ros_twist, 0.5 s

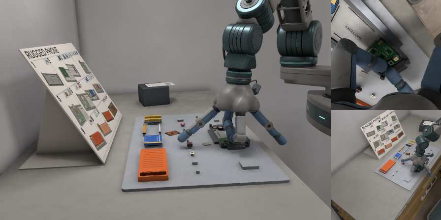R 429 190 4, 9 0 -100, -11 99 -1, 3, tips 0 -11 128, 126 0 136, 0 11 128, -125 0 137. Camera 524 933 286, 9 -97 -24, -100 -8 -4

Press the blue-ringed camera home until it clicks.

twist: {linear: {x: 0.000, y: 0.000, z: 0.000}, angular: {x: 0.00, y: 0.00, z: 0.00}}
gripper: {position: 0.010}
thumb: {thumb_x: 0.000, thumb_y: -0.010, thumb_z: 0.002}
index: {index_x: 0.000, index_y: 0.000, index_z: 0.000}
middle: {middle_x: 0.000, middle_y: 0.007, middle_z: 0.003}
ring: {ring_x: 0.003, ring_y: 0.000, ring_z: 0.003}
